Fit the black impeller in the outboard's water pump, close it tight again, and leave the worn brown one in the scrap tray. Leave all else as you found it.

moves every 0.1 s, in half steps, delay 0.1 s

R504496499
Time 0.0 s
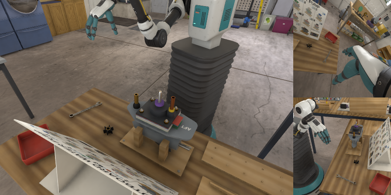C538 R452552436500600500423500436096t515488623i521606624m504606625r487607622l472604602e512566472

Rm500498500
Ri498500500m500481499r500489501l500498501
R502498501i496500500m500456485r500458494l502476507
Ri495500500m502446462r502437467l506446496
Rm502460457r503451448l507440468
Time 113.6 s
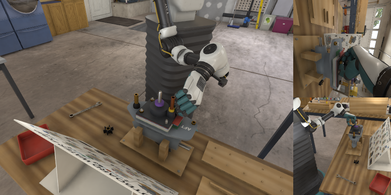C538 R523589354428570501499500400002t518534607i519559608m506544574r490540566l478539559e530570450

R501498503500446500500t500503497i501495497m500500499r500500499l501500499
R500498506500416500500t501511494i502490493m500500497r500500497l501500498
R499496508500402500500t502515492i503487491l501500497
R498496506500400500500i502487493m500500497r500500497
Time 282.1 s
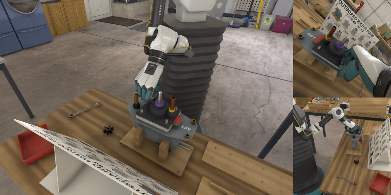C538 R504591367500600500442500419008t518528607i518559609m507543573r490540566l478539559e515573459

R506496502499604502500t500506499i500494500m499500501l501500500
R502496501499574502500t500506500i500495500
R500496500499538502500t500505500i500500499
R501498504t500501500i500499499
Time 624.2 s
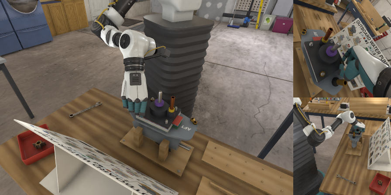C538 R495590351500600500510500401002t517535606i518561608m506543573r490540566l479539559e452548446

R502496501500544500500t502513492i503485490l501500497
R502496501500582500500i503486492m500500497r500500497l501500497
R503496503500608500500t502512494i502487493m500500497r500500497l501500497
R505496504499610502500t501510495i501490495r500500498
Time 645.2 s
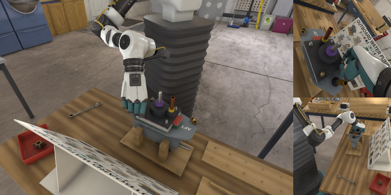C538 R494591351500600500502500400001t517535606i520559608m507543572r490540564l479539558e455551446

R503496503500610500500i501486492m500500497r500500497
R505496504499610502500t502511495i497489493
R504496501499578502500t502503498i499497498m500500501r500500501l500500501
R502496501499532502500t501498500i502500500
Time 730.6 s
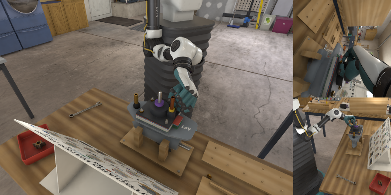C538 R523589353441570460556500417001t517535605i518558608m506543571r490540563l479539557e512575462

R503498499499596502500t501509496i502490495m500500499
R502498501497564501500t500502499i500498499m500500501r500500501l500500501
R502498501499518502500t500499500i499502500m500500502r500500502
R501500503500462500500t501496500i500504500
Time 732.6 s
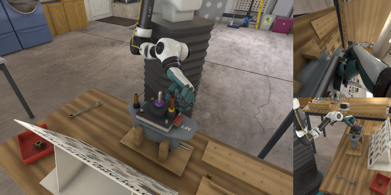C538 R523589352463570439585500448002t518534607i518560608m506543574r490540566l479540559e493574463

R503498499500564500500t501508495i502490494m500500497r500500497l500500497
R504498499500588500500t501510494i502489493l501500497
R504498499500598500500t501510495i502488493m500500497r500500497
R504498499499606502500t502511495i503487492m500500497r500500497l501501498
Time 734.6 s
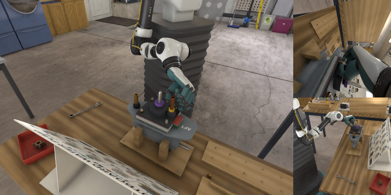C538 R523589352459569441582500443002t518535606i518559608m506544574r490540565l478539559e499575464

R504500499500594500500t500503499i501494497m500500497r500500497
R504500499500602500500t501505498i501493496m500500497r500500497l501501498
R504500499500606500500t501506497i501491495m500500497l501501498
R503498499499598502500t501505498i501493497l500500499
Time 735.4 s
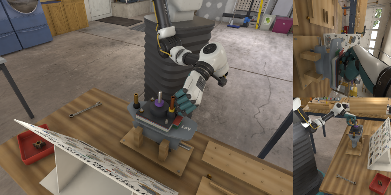C538 R522589354428570499501500400002t516534606i519559607m507543570r490539562l479539556e526571451

R498498506500400500500
R496496505500398500500t500499500i500501500
R497494503498400499500i500501500m500500502r500500502l500500502
R499496502498406499500t501503501i500497501m500500504r500501504l500500504
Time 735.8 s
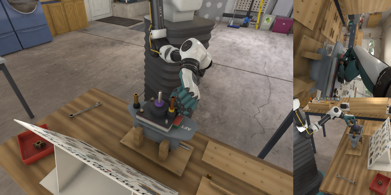C538 R523589353442570459558500419007t517531606i518562607m507543571r490539562l479539556e508575463

R503496503498430499500t501504501i500495500
R504496501500462500500
Rt500503500i500500499
R504498501500502500500t500502498i501496498m500500499l500500499
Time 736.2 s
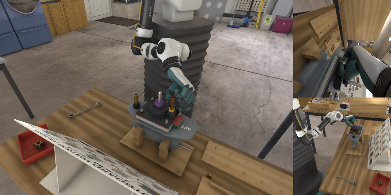C538 R523589352462569439585500447003t517534607i518560608m507543574r490540566l478539560e493574464

R502498501500528500500t501508495i502490495m500500497r500500497l501500497
R503498499500558500500t501510494i502488494
R503500499502584501500t501506497i501491496m500500497r500500497l501501497
R503500499502598501500t501507497i502490495m500500497r500500497l501500498
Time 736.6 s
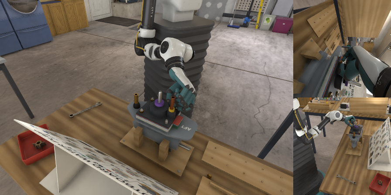C538 R523589352450570449571500430000t517536605i518559608m507543572r490540563l479539557e508575463

R503500499500604500500t501509496i502489494m500500497l500500498
R503500499499608502500t502511494i503488492m500500497r500500497l500500498
R503498499499588502500t501505497i501493496m500500499r500500499l500500499
R503498499499552502500t500500499i499500500m500500502r500500501l500500501
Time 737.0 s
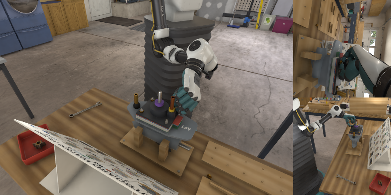C538 R522589354429570491512500401001t517535605i521559608m507543568r490540560l479540554e526571451

R502500501500498500500t500498500i497502500
R499500502500446500500t501496500i499505500
R498500506500410500500i499504500
R496496505500398500500
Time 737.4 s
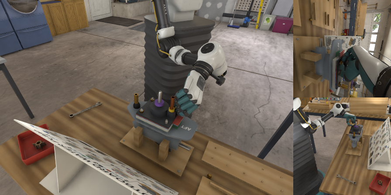C538 R523589353430570487519500402006t517532605i518562608m507543570r490540561l479540555e522573457

R496494505498398499500t500500501i500501500m500500501r500500501l501500501
R499494502498402499500i500501500m500500502r500500502l500500502
R501496503498416499500t500500501m500500503
R504496501498448499500r500500502l500500502
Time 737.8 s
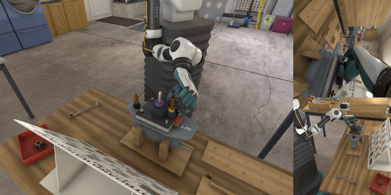C538 R523589352452569447574500433007t518531606i518563608m507543571r490540563l479540557e499575464

R504496501500476500500m499500502r500500502
Rr500500502l500500502
hold
Rt500502500i500497500
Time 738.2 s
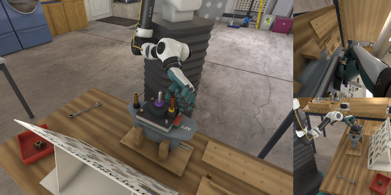C538 R524589352461569439584500446008t518531607i518564608m506543574r490540565l478539559e494574463

R499498502500498500500t500505500i501495500
R499498502500496500500i501495500
Rt500501500i501495500
R502498501500502500500t500498499i500499499
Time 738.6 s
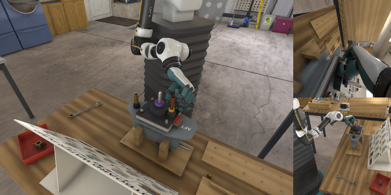C538 R523589352462569439585500448002t518534607i519560608m506543574r490540566l478540559e492574463

R503500499500526500500t501504497i501493496m500500499r500500499l501500499
R503500499500556500500t501510494i502489493m501500497r500500497l501500497
R503498499500582500500t501513493i502486492
R504498501502594501500m500500497r500500497l501500497
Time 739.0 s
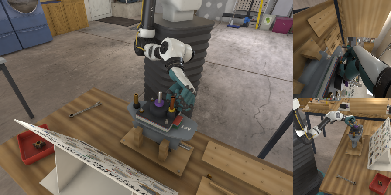C538 R523589352450570449571500430001t518535605i520559607m506543572r490540564l479540557e507575463

R504500501502604501500t501513493i500485491m500500497r500500497
R504504501502606501500t502514492i497486492m500500497r500500497l500500498
R503502503499592502500t502508496i497491496m500500499r500500499l500500499
R502498501499556504500t502500500i502498499m500500502r500500502l500500501
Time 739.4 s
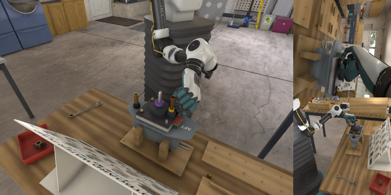C538 R522589353431570484522500402001t516535606i521558608m506543568r491540561l479540555e523573455

R501498503499506502500t502498500i504502499r500500502
R501500504500450500500t502496500i504504499
R500502506501414498500
R497502508500396500500
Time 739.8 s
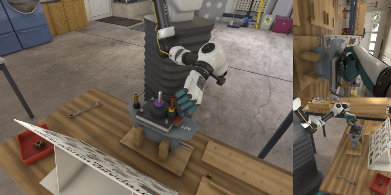C538 R522589353429570488517500401004t517532606i524559606m506543570r491540562l479540556e522573456

R498502506500396500500i498504502m500500502r500500502l500500502
R499502504499400502500i497504502
R501500503499412502500t500505500i495500502m500500503r499500503l500499503
R501498503500438500500i496497501
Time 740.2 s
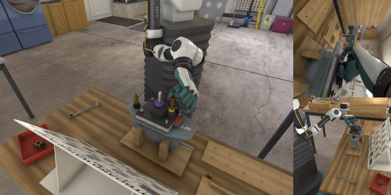C538 R523589352451569447573500432007t518531606i522563607m506543572r491540564l479539558e500575464

R503498503500468500500i497496500
Rt500503500i499495500
R504498499500508500500t500501499i500496498r500501500
R503498499501538498500t501507496i502492495m500500498r500501498l500501498
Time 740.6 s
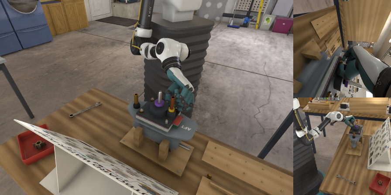C538 R523589352462569439585500448002t517535607i518560609m506543574r490540566l479539559e493574464

R503498499500566500500m500500497r500500497l501500497
R504498499500588500500i501494496m500500497r500500497l501501497
R504498499499600502500t501507496i501492495m500500497r500500497l501501497
R504498499499606502500t501508496i501491495m500500497r500500497
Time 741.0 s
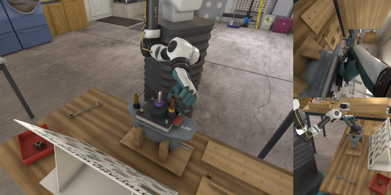C538 R522589353441570460555500417000t517536605i518559607m507543571r490540562l479540556e515575461

R504496499499606502500r500500498l500500498
R504496499499578502500t501503499i501496499m500500501r500500501l500499500
Rt500499500i500501500l500500501
R504496501500482500500t501497502i500503500
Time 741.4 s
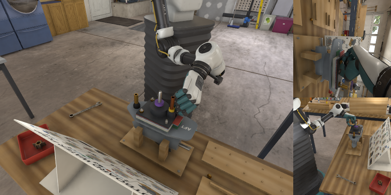C538 R522589354428570498503500400000t517535605i518558608m507543569r490540561l479540554e527571450

R501498503501434498500t501497500i500504500
R498498506500404500500
R496496505498396499500
R497496503498398499500i499501500m500500501r500500501l500500501
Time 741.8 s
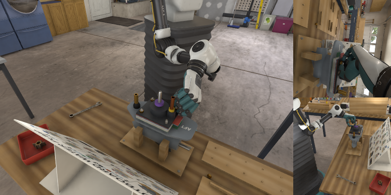C538 R523589353434570472540501408006t517532606i518562608m507543570r490540562l479540556e516575461

R499496502498404499500m500500502r500500502l500500502
R501496503498422499500t500504501i500495500m500500504r500500504l500499504
R503496503500452500500
R504498501500480500500
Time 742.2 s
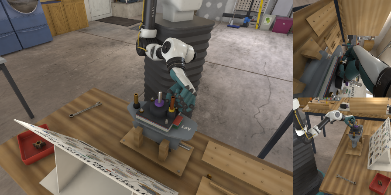C538 R523589352457569442580500441005t517532606i518562608m507543572r490540564l478540558e497575464

R504498501500498500500t500498500i500499500
R502498501500520500500t501504497i501494497m500500499r500500499l501500499
R501500498503550499500t501510494i502489494m500500497r500500497l501500497
R503500499502576501500
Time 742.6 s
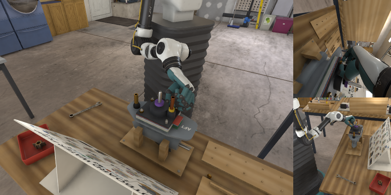C538 R523589352458569441581499442001t517535606i518559608m507543573r490540565l479539559e499575464

R503500499502594501500t501509495i502488493m500500497r500500497l501500497
R504500499499604502500t502511495i503487492m500500497r500500497
R503500499499606502500t502512494i503486491m500500497r500500497l501501498
R503500499499596502500t501508496i502491495m500500499r500500499l500500499
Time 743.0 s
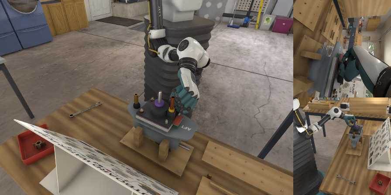C538 R522589353433570476534500406000t517535605i518558608m507543569r490540561l479539556e522573456

R503498499499564502500t500502499i500498499m500500501r500500501l500500501
R502500501500518500500t500499500i499502500m500500502r500500502
R501500503500462500500t500497500i499504500
R501500504500420500500t501497500i499504500
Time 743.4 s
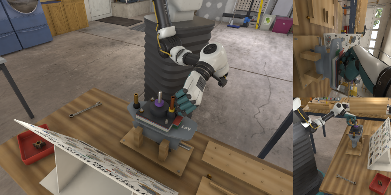C538 R522589354428570499502500400002t516534606i518559608m507543570r490540562l479539556e526571451

R498498506500400500500
R496496505498396499500t501499500
R497496503498400499500i500501500m500500501l500500501
R499496502498408499500i500501500m500500502r500500502l500500502
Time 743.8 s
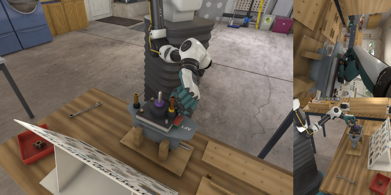C538 R523589353439570462553501415006t517531605i518562608m507543570r490540563l479539556e513575462

R503494503498438499500t500499501m500500503
R504494501500470500500r500500502l500500502
R506496502r500500502
R504498501500498500500m499501501
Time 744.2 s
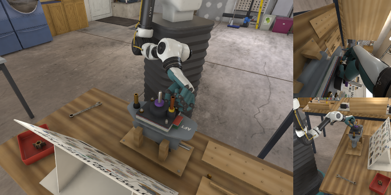C538 R523589352461569440584500446008t517531606i518563608m507543573r490540565l479539559e494574463

hold
R500498500m500500501
hold
hold
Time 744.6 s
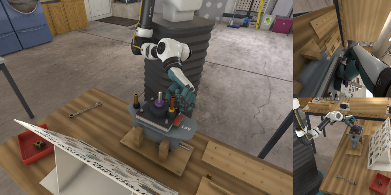C538 R523589352461569439584500446008t517530606i518564608m506544574r490540566l479539559e494574464

R502498501500496500500t500505500i500495500
R502498501500494500500
R502498501500496500500i501495500
R502498501500508500500t500497500
